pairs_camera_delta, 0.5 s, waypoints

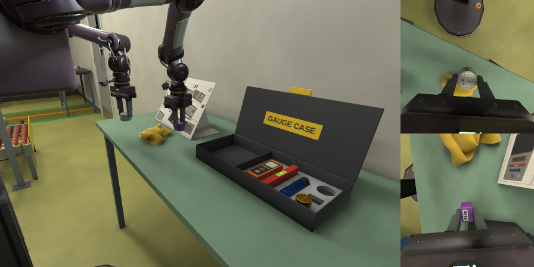R -88 -41 902, -1 94 35, 67 -26 70, 27. L -326 -87 946, 0 93 36, -83 -20 52, 46. Base. Camera 1229, 1 -93 -36

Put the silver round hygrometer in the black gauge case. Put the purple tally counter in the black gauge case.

R: position x=+10 y=-10 z=+2 rotation rx=+0.1 ry=-22.5 rz=-8.5 grip=-26 | L: position x=+0 y=+0 z=+0 rotation rx=+0.0 ry=+0.1 rz=+0.0 grip=-10 | base forward=+0 left=+0 turn_left=+0.0
